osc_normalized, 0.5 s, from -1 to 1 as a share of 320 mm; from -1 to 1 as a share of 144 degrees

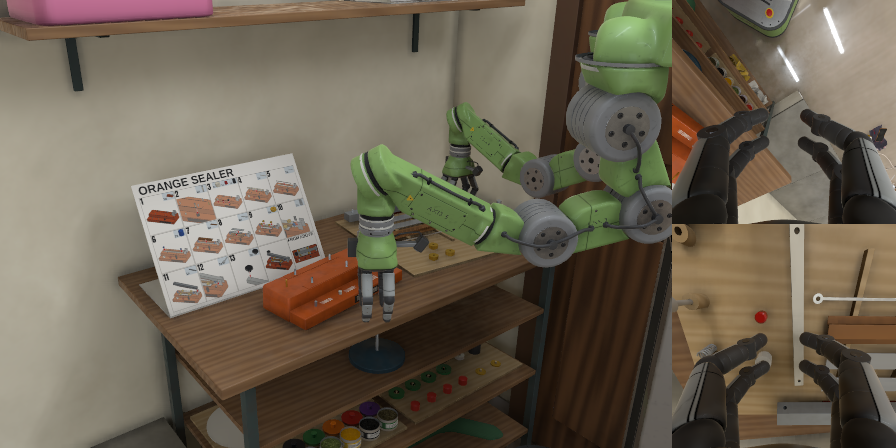R 454 -430 59, 0 1 -100, 58 81 1, 35, tips 18 -26 146, 18 26 147, -18 26 147, -18 -26 147. L 423 359 144, 0 0 -100, -43 90 0, 35, tips 18 25 147, 18 -25 147, -18 -25 147, -18 25 147. Base. Camera 94 1296 716, 37 -85 -38, -92 -39 -1

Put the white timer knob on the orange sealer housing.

[-0.013, -0.080, -0.035, 0.000, 0.002, -0.005, 0.44, 0.000, 0.000, 0.000, 0.000, 0.000, 0.000, 0.000, 0.000, 0.000, 0.000, 0.000, 0.000, 0.000, -0.001, 0.000, 0.000, 0.000, 0.000, 0.44, 0.000, 0.000, 0.000, 0.000, 0.000, 0.000, 0.000, 0.000, 0.000, 0.000, 0.000, 0.000, 0.000, 0.000, 0.000]
